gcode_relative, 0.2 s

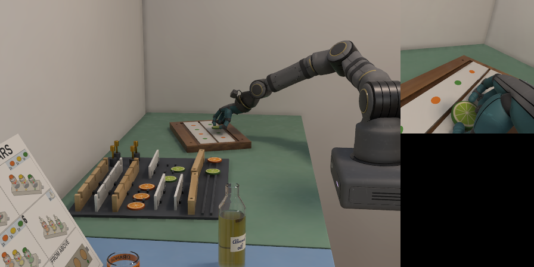R 543 -403 882, 47 30 -83, 53 -85 0, 23, tips 14 14 91, 14 64 91, 5 37 57. Base. Camera 345 1515 1370, 13 -96 -25, -99 -13 -1

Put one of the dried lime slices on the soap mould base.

G91 G1 X-0.2 Y-0.4 Z-8.1 A0.0 B0.0 C0.0 S20.1
